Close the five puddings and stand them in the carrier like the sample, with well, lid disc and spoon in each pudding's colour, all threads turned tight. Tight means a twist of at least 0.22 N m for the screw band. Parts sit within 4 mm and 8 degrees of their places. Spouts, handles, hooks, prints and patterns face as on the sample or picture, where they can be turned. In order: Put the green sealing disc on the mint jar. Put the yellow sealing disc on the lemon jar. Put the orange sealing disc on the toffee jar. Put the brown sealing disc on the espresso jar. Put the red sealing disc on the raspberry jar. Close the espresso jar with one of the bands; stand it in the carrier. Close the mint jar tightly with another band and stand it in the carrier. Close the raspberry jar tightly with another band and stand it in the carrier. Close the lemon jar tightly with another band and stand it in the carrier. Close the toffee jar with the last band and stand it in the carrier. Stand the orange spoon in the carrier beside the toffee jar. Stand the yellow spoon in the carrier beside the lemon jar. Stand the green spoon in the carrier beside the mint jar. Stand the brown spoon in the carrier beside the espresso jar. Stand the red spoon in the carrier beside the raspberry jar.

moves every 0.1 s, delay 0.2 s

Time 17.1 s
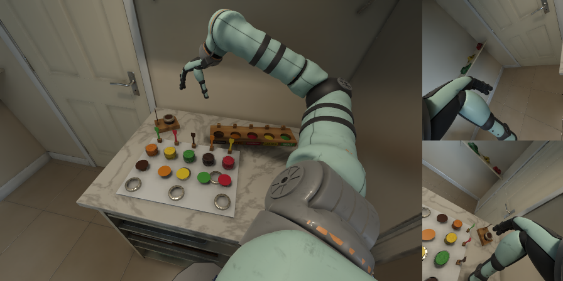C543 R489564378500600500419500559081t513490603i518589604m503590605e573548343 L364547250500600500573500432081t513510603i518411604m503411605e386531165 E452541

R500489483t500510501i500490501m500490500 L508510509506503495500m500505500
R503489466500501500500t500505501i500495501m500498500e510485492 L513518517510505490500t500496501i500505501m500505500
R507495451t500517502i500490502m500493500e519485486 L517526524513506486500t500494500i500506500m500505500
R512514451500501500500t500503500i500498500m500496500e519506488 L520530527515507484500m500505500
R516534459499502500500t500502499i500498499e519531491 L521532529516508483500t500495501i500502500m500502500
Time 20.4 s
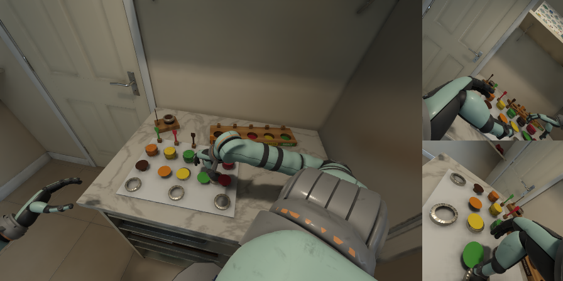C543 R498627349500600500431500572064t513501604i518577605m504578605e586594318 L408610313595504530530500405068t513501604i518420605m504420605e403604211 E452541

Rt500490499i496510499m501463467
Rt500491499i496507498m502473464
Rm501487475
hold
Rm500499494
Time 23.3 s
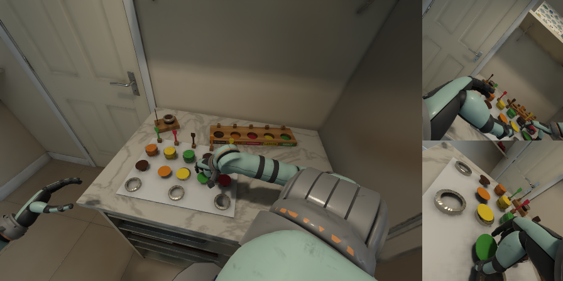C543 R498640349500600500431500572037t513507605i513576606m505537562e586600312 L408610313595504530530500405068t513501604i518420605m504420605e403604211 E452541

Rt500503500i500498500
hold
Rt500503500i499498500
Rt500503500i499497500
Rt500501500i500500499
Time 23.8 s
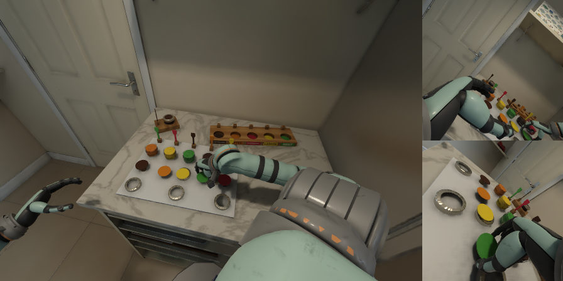C543 R498640349500600500431500572033t512510605i513573606m505537562e586600312 L408610313595504530530500405068t513501604i518420605m504420605e403604211 E452541

Rm500500498
Rt501502500i501499500
Rt500503500i500497501m500500497
hold
Ri500497500
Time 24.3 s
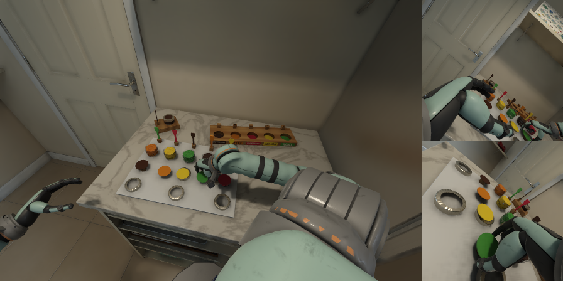C543 R498640349500600500431500572032t513511605i513573605m505537561e586600312 L408610313595504530530500405068t513501604i518420605m504420605e403604211 E452541

hold
hold
hold
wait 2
R500490499
R500479499
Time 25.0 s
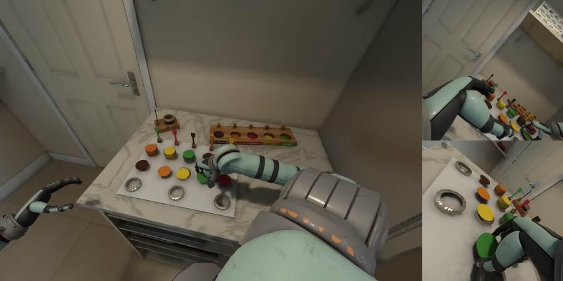C543 R498640349500600500431500572031t512511605i513572605m505537559e586600312 L408610313595504530530500405068t513501604i518420605m504420605e403604211 E452541

R497465504500499500500
R492455511
R483459524
R475470537500499499500e470488535
R472484543e465498528
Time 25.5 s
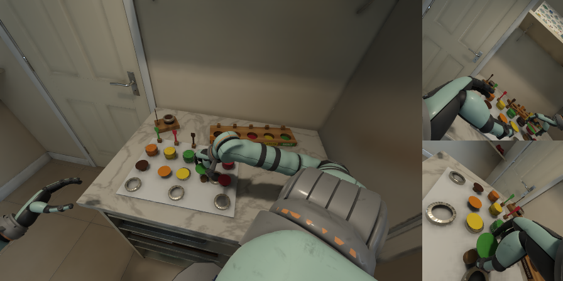C543 R496626351500600500430500572031t512511605i513572605m505537559e584593320 L407610313595504530530500405068t513501604i518420605m504420605e403604211 E452541

R472495542
R479502531
R488504518
R495502507
hold
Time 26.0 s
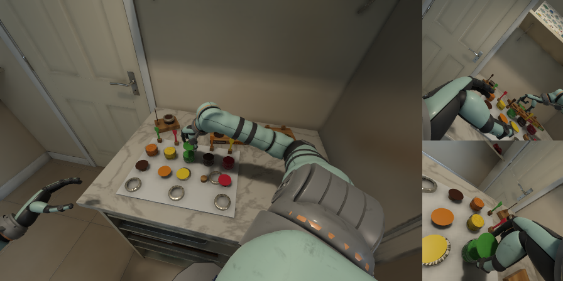C543 R483619372501600499430501571031t512511605i513572605m505537559e568591334 L408610312595504530530500405068t513501604i518420605m504420605e403604211 E452541

hold
hold
hold
hold
R500504499
R500511499500499501500
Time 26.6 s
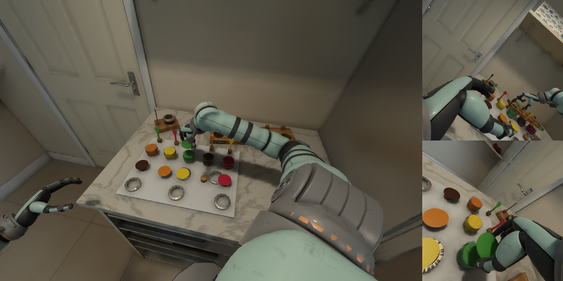C543 R481620374501600500429500571031t512511605i513572605m505537559e566592334 L408610313595504530530500405068t513501604i518420605m504420605e403604211 E452541

R501519499
R501524498
R501520498
R500512499
R500507499
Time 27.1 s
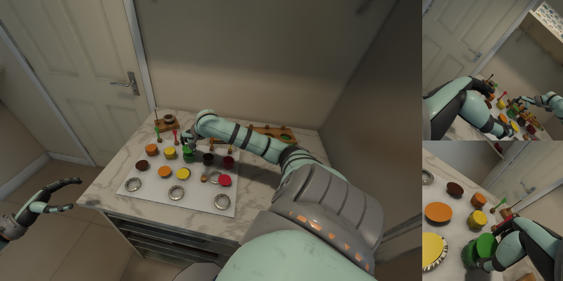C543 R481628375500600500429500570031t512511605i513572605m505537559e566596331 L408610313595504530530500405068t513501604i518420605m504420605e403604211 E452541

R500504499
R500502498
hold
R500499499
hold
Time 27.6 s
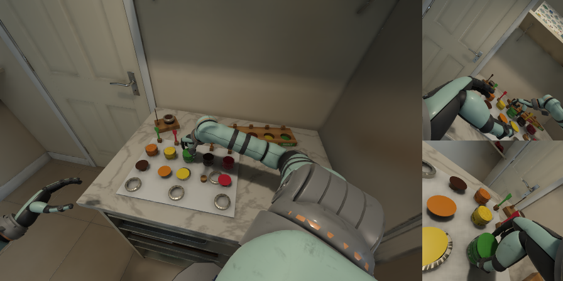C543 R481633375500600500429500570031t512511605i513572605m505537559e566598330 L408610313595504530530500405068t513501604i518420605m504420605e403604211 E452541

hold
R500498499t500501500i500499500
R500497499t500499500i500501500
Rt500498500i500502500
R500496499t500498500i500502500
R500490499t500497500i500503500
R500485496500499500500t500493500i500505500m500500501
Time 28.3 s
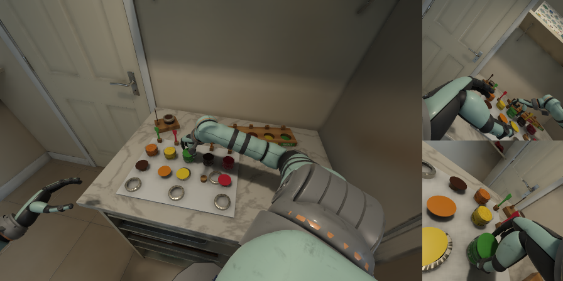C543 R481633375500600500429500570033t512510605i513573605m505537559e566598330 L408610313595504530530500405068t513501604i518420605m504420605e403604211 E452541

R497483482500491500500t500493500i500503500m500500502
R494484467500483500500
R492490458500477500500t501497500m500500502e505498499
R491496456500476500500e503502497
R492501466500482500500
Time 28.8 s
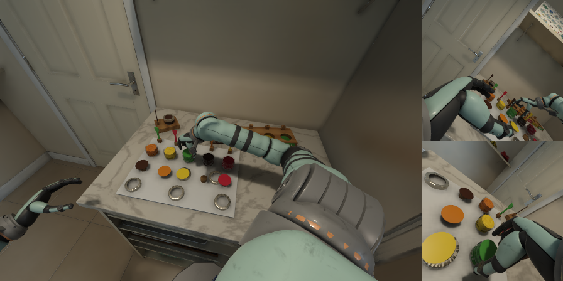C543 R480626367500600500420500561042t512503605i513577605m505537561e568594331 L408610312595504530530500405068t513501604i518420605m504420605e403604211 E452541

R495503479499490500500
R498502489499496500500
hold
hold
hold
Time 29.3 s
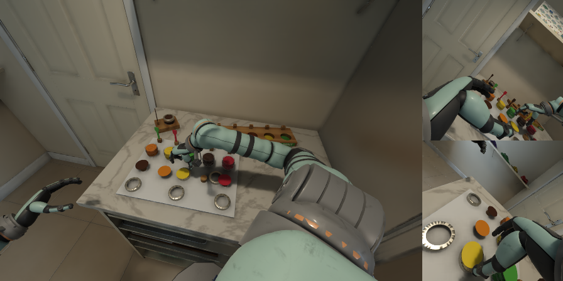C543 R477627353500600500407500537044t513501605i513577605m505537562e569595330 L408610313595504530530500405068t513501604i518420605m504420605e403604211 E452541

R500507499
R501517498
R501522498
R500521499
R500516499
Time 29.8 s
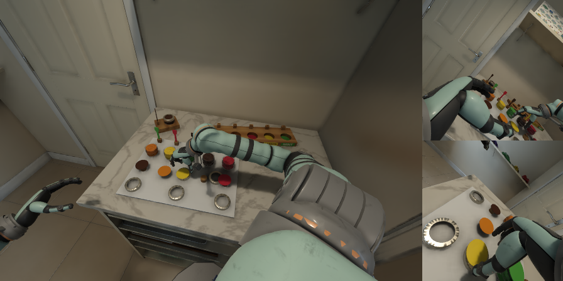C543 R477632353500600500407500537044t513501605i513577605m505537562e569597329 L408610313595504530530500405068t513501604i518420605m504420605e403604211 E452541

R500510498
R500504499
R501500499
hold
hold
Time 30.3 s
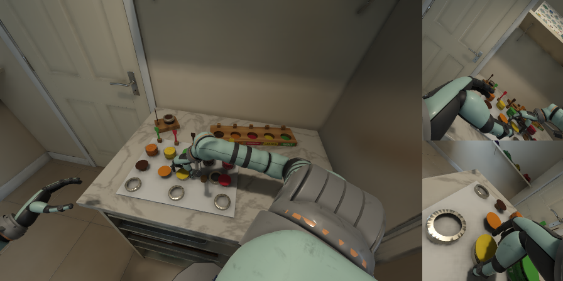C543 R477639353500600500407500537044t513501605i513577605m505537562e569601326 L408610313595504530530500405068t513501604i518420605m504420605e403604211 E452541

Rt500501500i500498500
Rt500503500i500495500
hold
Rt500503500i500495500
Rt500503500i500495500
Ri500495500
Rt500503500i500495500
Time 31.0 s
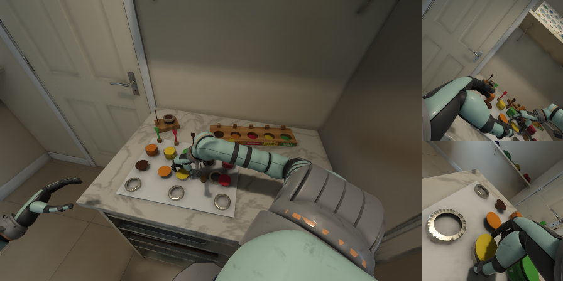C543 R477639353500600500407500537038t513504605i513572605m505537562e569601325 L408610313595504530530500405068t513501604i518420605m504420605e403604211 E452541

Ri500495500
Rt500499500i500499500
Rt500501500i500498500m500500499
Rm500500498
Rt500503500i500498500
Rm500500498
Ri500497500
hold
R500497499
R500490499
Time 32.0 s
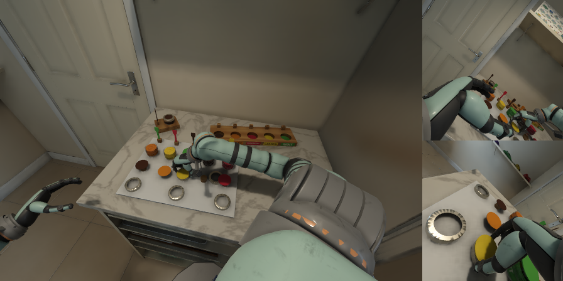C543 R477639353500600500407500537034t513506605i512567606m505537559e569601325 L408610313595504530530500405068t513501604i518420605m504420605e403604211 E452541

R499480500
R496464504e495486514
R492453511e489480521
R483458525500501500500e478480525
R474470537e466486524
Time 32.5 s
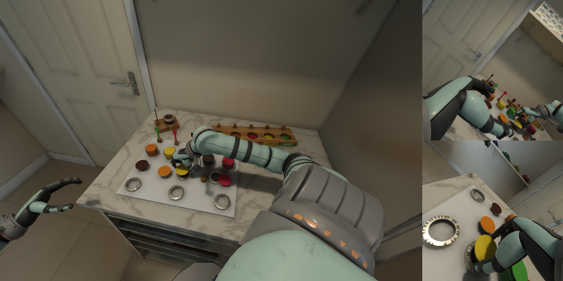C543 R476631354500600500407500537034t513506605i512567606m505537559e568598329 L408610313595504530530500405068t513501604i518420605m504420605e403604211 E452541

R469484544500501500500e459493519
R470496543e459498513
R478502531e468501507
R487503518
R495502508 L502497498500500500500
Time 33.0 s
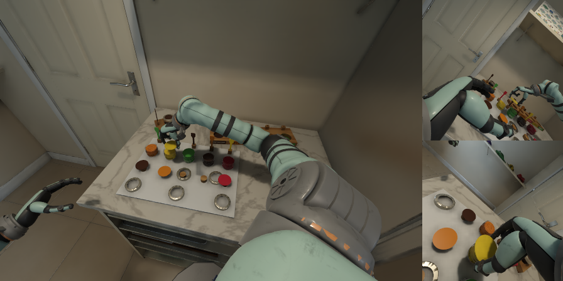C543 R463618374500600499408501538034t513506605i512567606m505537559e551591340 L408610313595504530530500405068t513501604i518420605m504420605e403604211 E452541

hold
hold
hold
hold
hold
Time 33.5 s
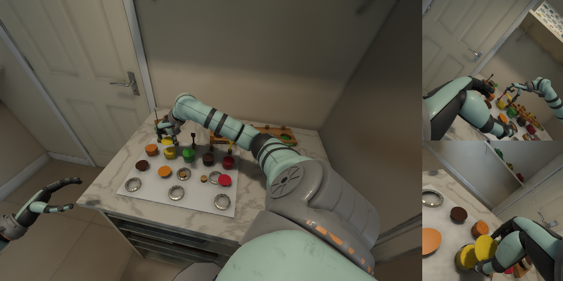C543 R459619379500600500408500538034t513506605i512567606m505537559e546591341 L408610313595504530530500405068t513501604i518420605m504420605e403604211 E452541

R499499498 L500499498
hold
R500498499
hold
hold
hold
